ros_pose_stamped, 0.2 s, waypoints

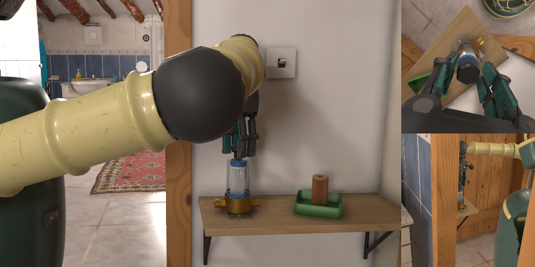R 564 241 984, 0 0 -100, -72 70 0, 46. Camera 665 -703 1194, -20 96 -18, 98 20 0
pose: {position: {x: 0.5645, y: 0.2414, z: 0.9845}, orientation: {x: -0.389, y: 0.921, z: -0.001, w: 0.001}}
gripper: {position: 0.0457}

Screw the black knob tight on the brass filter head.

pose: {position: {x: 0.5646, y: 0.2423, z: 0.9841}, orientation: {x: -0.387, y: 0.922, z: -0.002, w: 0.001}}
